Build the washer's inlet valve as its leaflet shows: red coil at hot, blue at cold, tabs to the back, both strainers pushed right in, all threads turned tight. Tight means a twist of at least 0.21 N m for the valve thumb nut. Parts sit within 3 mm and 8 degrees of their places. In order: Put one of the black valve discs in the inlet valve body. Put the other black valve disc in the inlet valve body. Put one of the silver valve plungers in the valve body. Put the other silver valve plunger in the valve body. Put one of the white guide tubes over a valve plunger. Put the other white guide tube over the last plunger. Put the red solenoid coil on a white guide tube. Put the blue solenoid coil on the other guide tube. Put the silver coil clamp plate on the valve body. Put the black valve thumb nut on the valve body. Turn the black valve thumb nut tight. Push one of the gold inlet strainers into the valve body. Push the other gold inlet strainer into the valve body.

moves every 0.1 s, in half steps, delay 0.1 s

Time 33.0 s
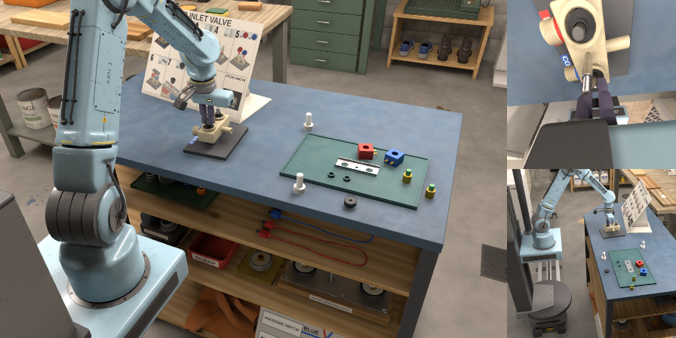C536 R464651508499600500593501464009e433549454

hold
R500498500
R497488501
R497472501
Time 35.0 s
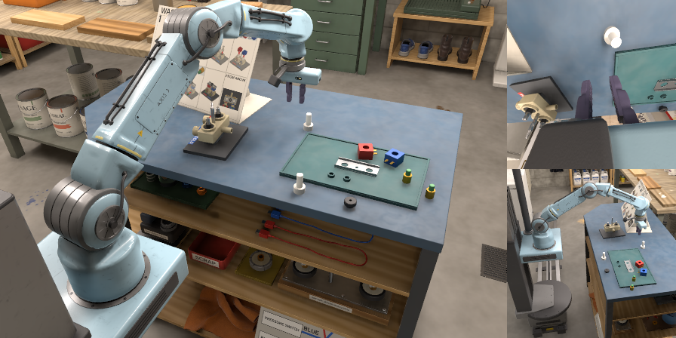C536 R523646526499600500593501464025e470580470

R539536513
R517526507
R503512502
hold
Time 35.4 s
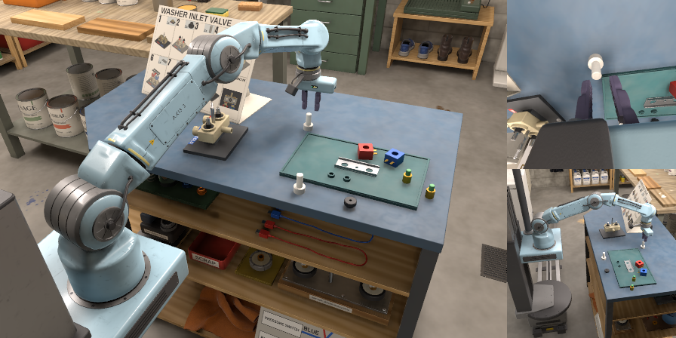C536 R534655530500600500593500464025e478593473

R500500500
hold
R500502500
R499510502
R498522503
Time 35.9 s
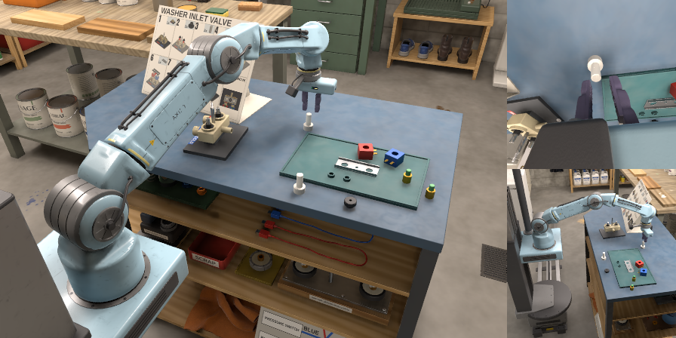C536 R534655530500600500593500464025e478593473

R499532502
R498536499
R498528499
R500518500
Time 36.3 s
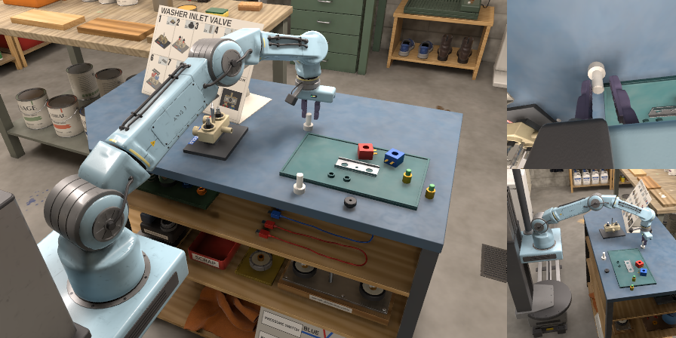C536 R534662530500600500593500464025e478595473

hold
R500502500
R500500500500500500476
R500500500
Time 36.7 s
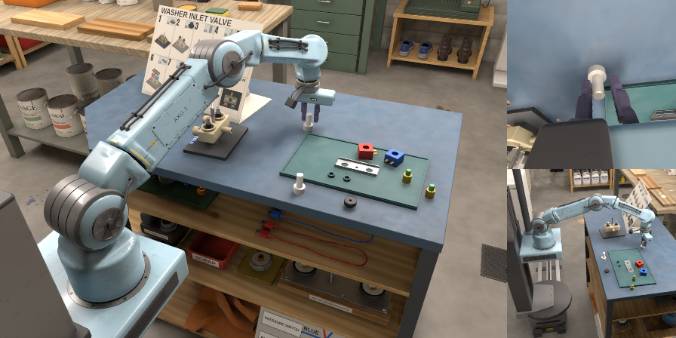C536 R534664530500600500593500464025e478596474

hold
hold
hold
hold
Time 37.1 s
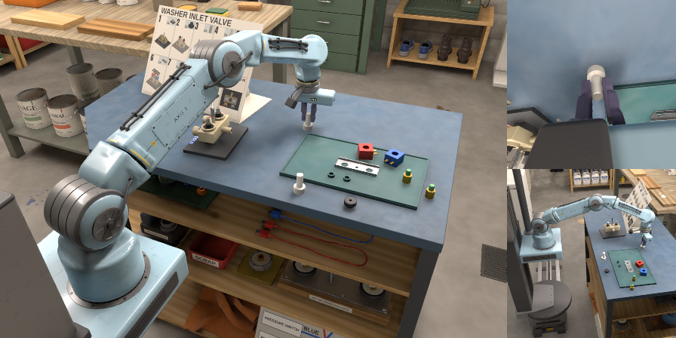C536 R534664530500600500593500464014e478596474

R500496500
R500484500
R494470499
R476450493
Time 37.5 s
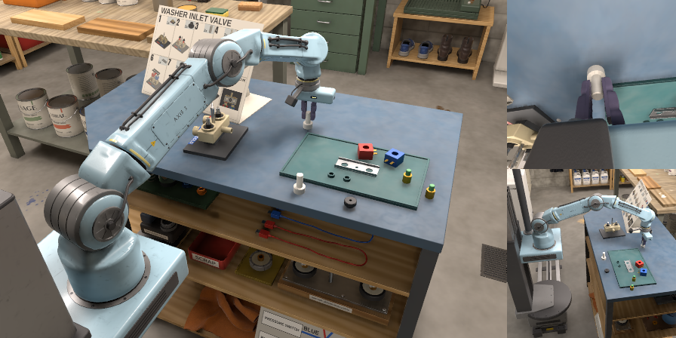C536 R534661530500600500593500464014e478595474

R454434487
R439426481
R430430478
R425434477
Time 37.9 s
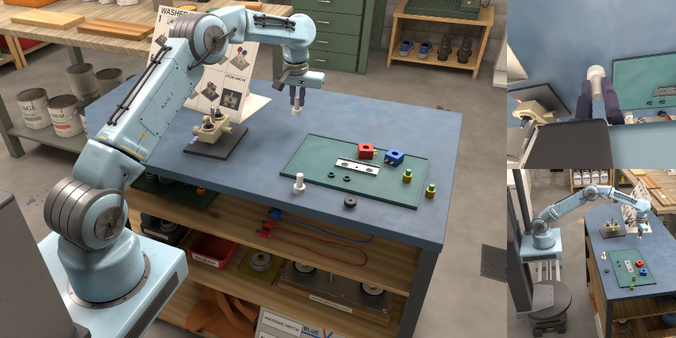C536 R524648527500600501593500464014e471581470

R422436475e433424473
R422436475500500500500
R422436475
R422436475
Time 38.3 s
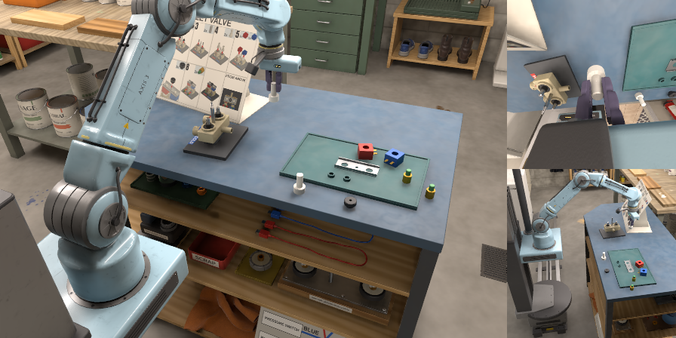C536 R506634522500600501593500464014e456563464

R422438478
R421438477
R419438476500500500500
R416444474
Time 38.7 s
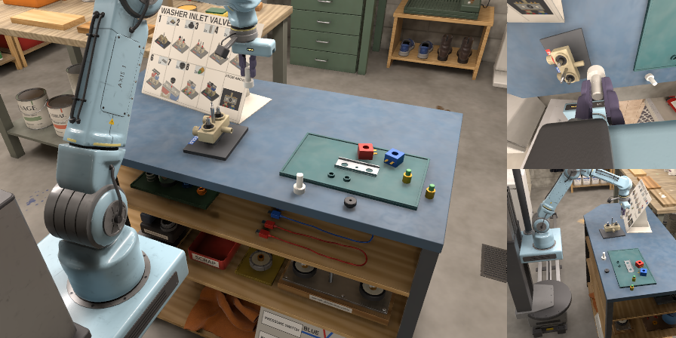C536 R492622517500600501593500464014e444551454

R413460475
R417492475
R422524478
R440558484
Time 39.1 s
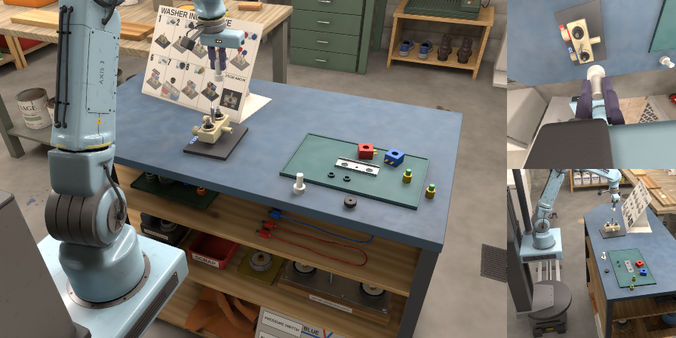C536 R471615511501600501593500464014e434543443

R462582490
R481584493502500501500
R490574497
R497552498
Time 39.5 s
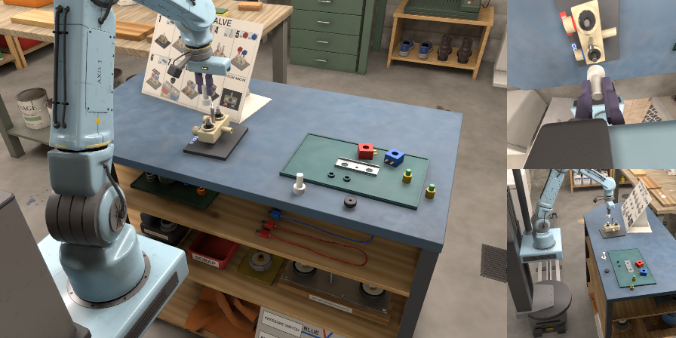C536 R463631509500600501593501464014e431542443

R500532500
R500512500
R500502500
hold
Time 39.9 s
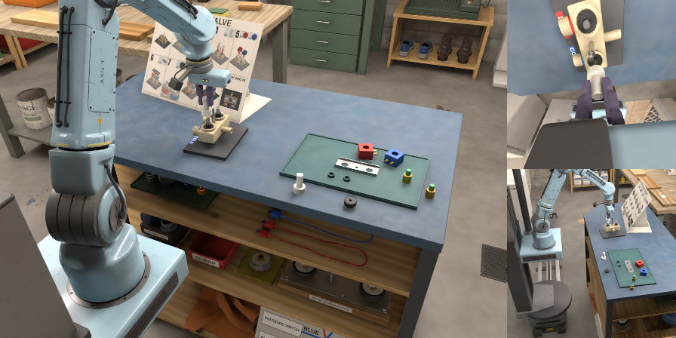C536 R463637509500600502593501464014e432544446

hold
R499510502497500501500
R501518503
R501524503
R500526500
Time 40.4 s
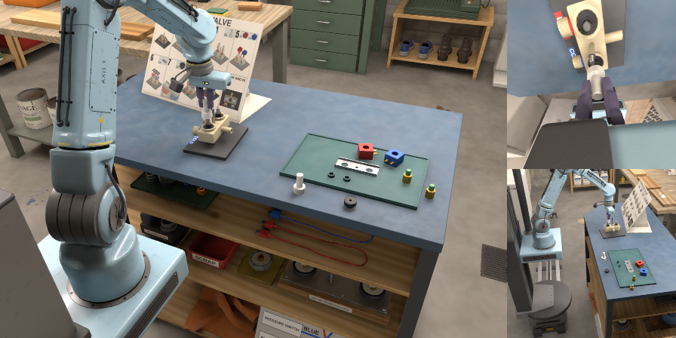C536 R463640509500600500593500464014e432545448

R500530500
R501532498
R501526498
R500516500
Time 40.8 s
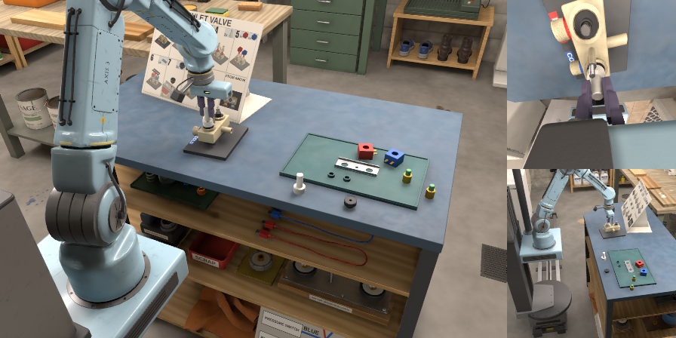C536 R463647509500600500593500464014e433547451

R500506500
hold
hold
R500502500498500499510
hold
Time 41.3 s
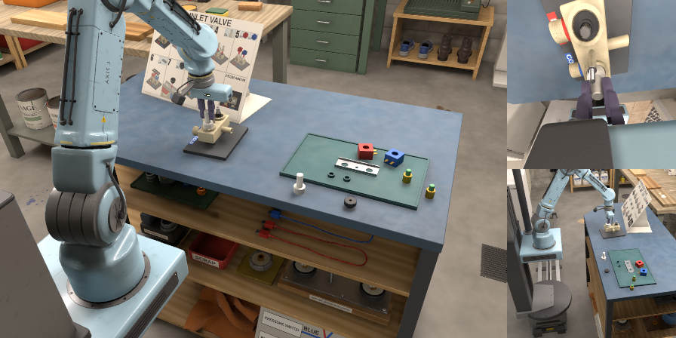C536 R463648509500600501593500464014e433547452

hold
hold
R500494500
R497482501
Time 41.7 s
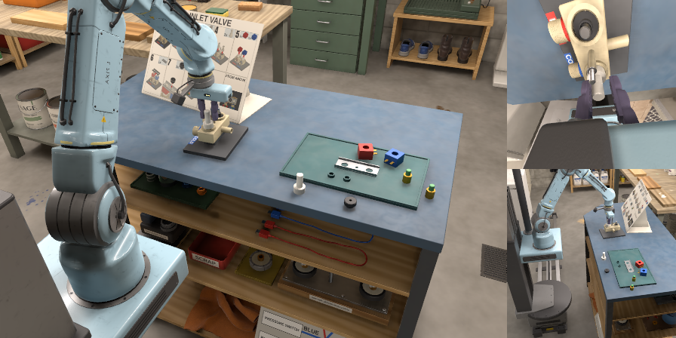C536 R463648509500600500593500464024e433548452

R498466499
R506454494
R525460480
R551478456
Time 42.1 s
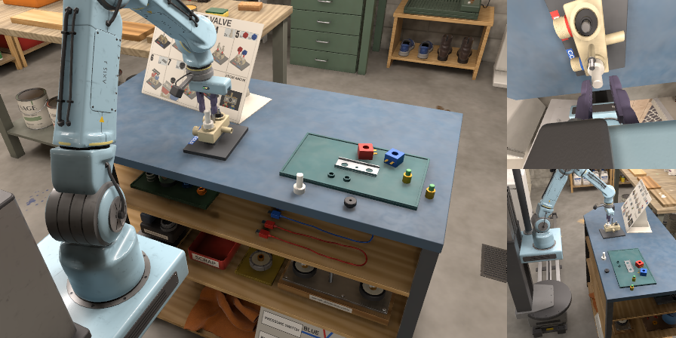C536 R463641509500600500593500464024e432545449

R570496439
R576506433
R579514432
R580518431
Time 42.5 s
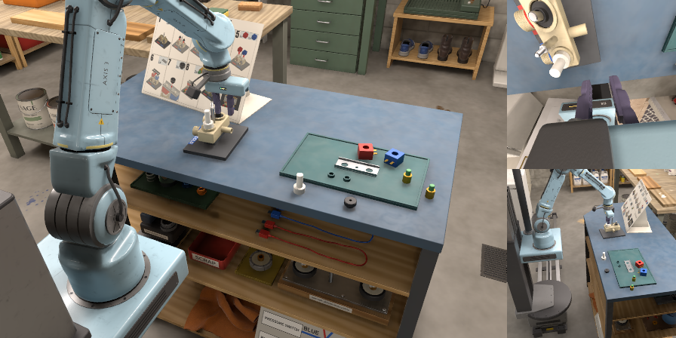C536 R475639499500600500593500464024e437543442

R577518431
R577518431e535504492
R579518432500500500500e538508494
R579518432
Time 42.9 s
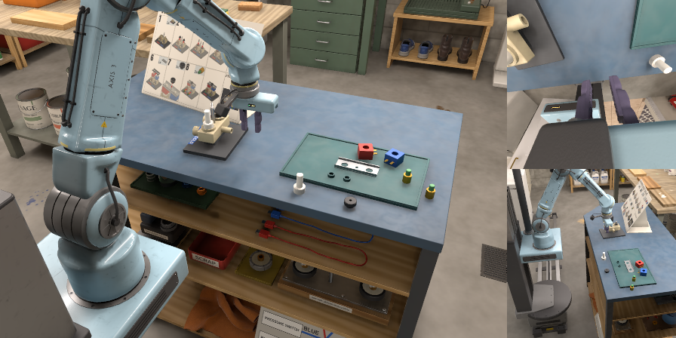C536 R494643482500600500593500464024e445543439

R580520431500500500500
R579522432
R570526439
R559530446
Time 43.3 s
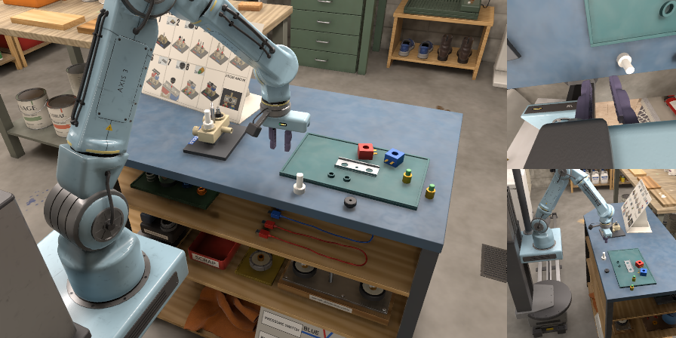C536 R512648467500600500593500464024e456546437

R541532461
R523528481
R508518493
hold
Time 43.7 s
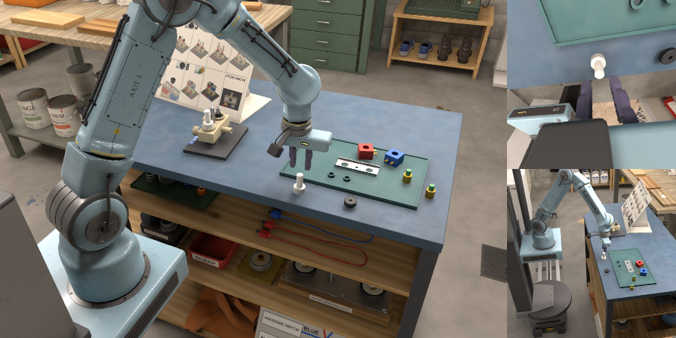C536 R521654458500600500593500464024e464549436

hold
R500500500
hold
R501506498
R501518498
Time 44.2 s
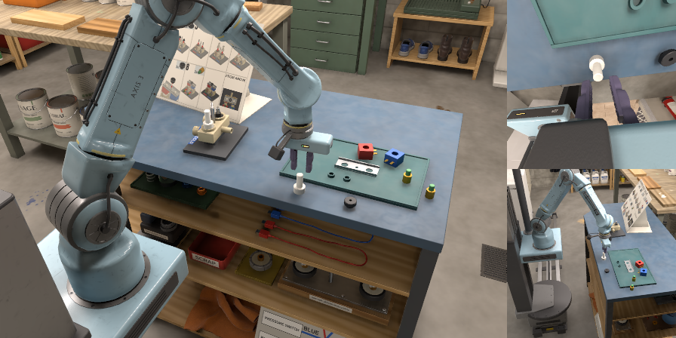C536 R521655458500600500593500464024e465550437

R501530498
R501536498
R500532500
R499524502
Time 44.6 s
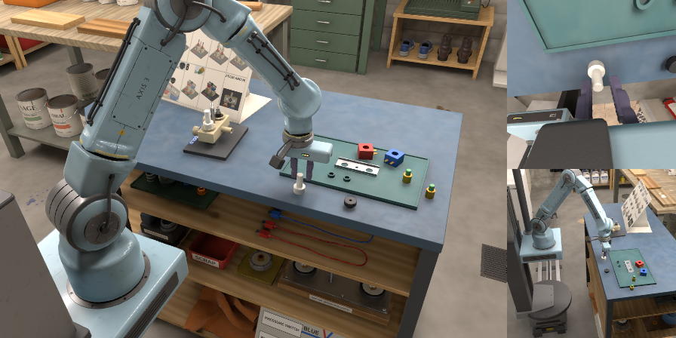C536 R522662458500600500593500464024e468552438

R500512500
hold
hold
R500500500500500500476
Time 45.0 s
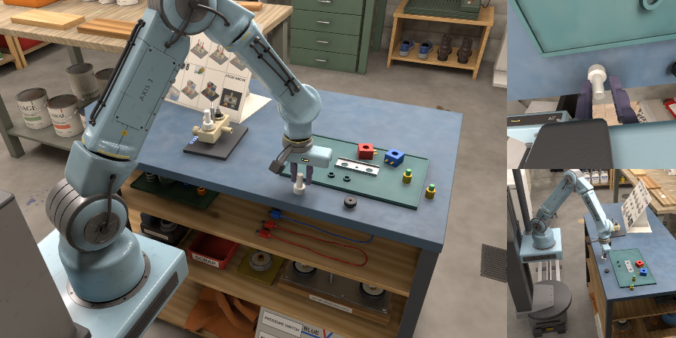C536 R522664458500600500593500464024e469554439

hold
hold
hold
hold
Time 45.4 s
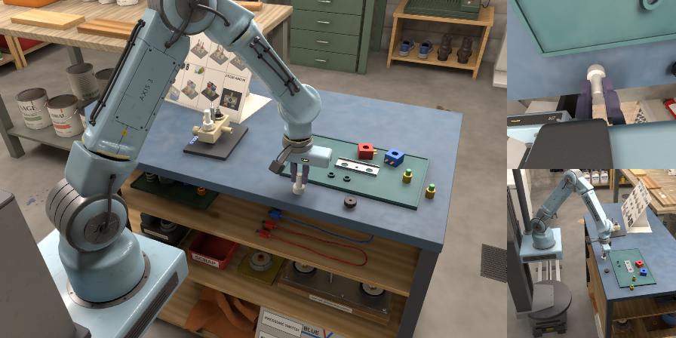C536 R522664458500600500593500464015e470554439

hold
R500498500
R500484500
R500466500
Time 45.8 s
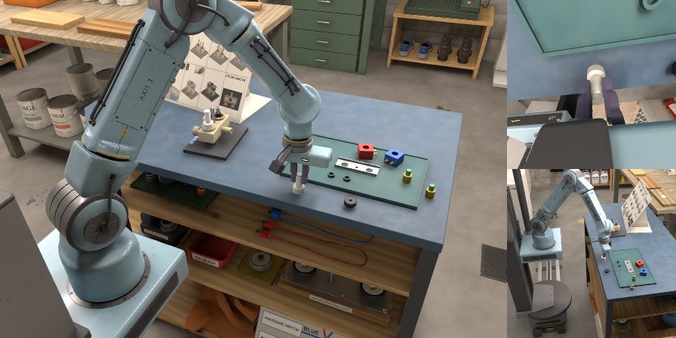C536 R522664458500600500593500464014e469553439

R498438503
R496416507
R491404511
R489398515
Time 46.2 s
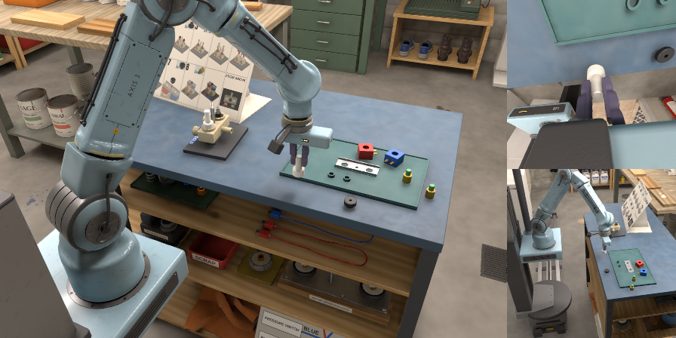C536 R521649459500600500593500464014e463548435

R482400522
R477404531
R470408540
R464416546
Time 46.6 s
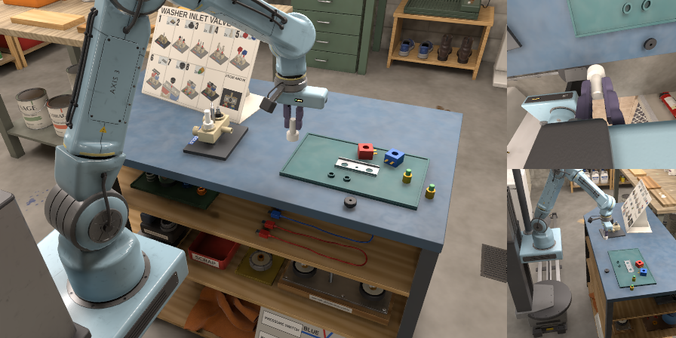C536 R517627464500600500593500464014e453542430

R457422554
R454432559
R447440567
R445450570502500501500
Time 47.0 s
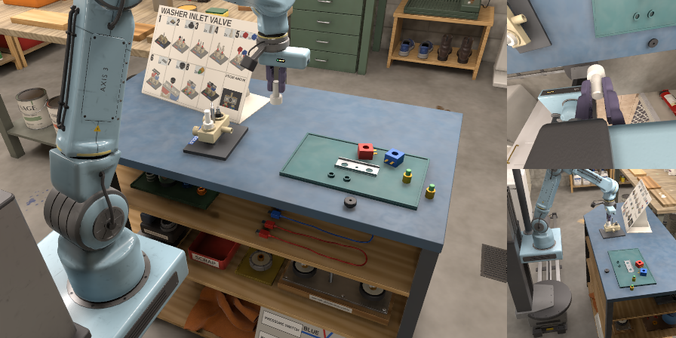C536 R507610476500600500593500464014e445539428

R442458575
R439464578
R439472578500500500500
R436476578
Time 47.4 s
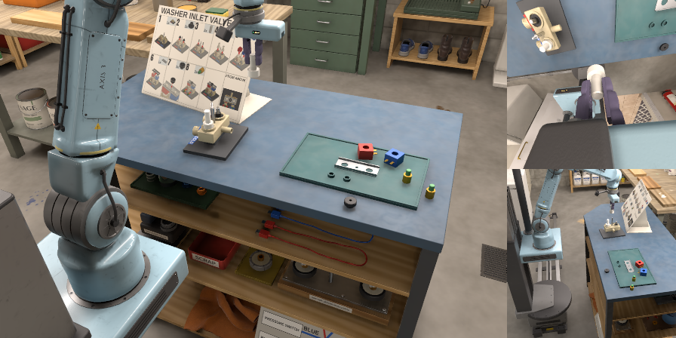C536 R494601493500600501593500464014e441539431

R436488578
R435502580
R439526578e482518547
R445548570
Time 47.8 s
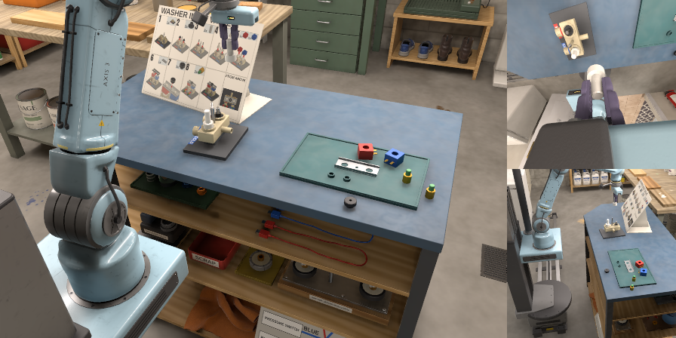C536 R480600510500600501593500464014e438542439

R455570557503500499500
R465586544
R476594530
R485596519
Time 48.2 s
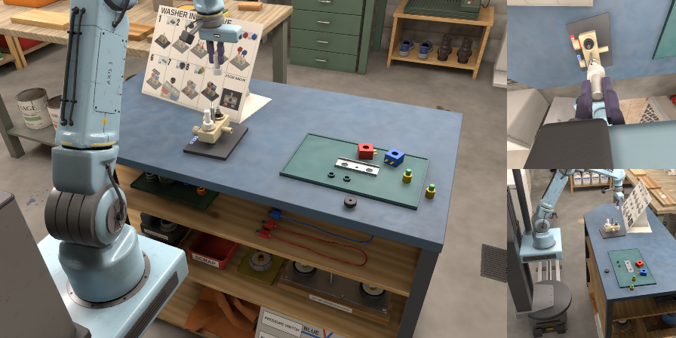C536 R471616522500600501593500464014e436546449

R492588509
R495576504
R497554501
R500532500
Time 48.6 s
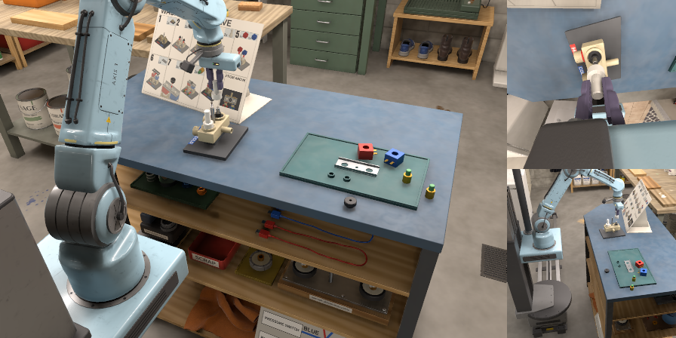C536 R469635524500600501593500464014e437550456

hold
R500504500
hold
hold
R500510500497500501500
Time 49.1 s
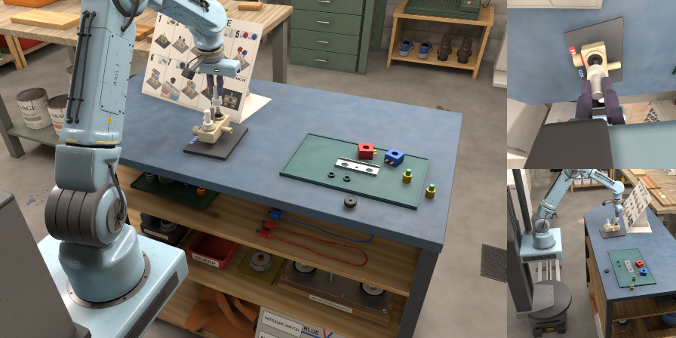C536 R469637524500600502593500464014e437551457

R500518500
R499524502497500501500
R500526500
R500530500
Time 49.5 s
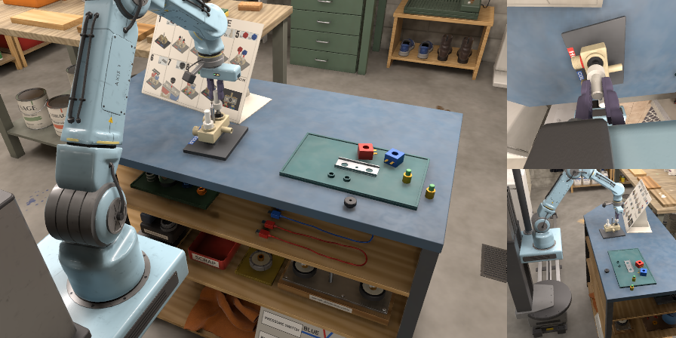C536 R469641524500600500593500464014e437553459

R500532500
R500524500
R500516500
hold
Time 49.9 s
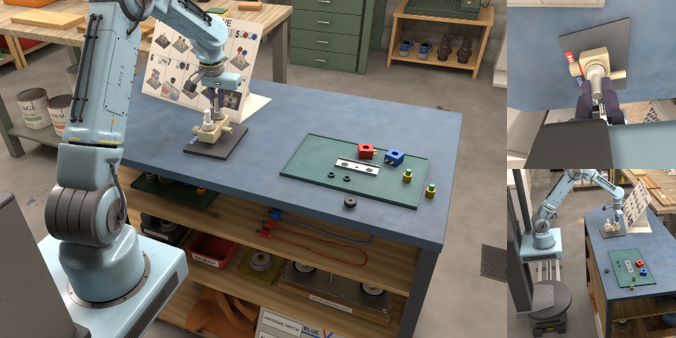C536 R469647524500600500593500464014e438555461

hold
hold
R500502500500500500510
hold
hold
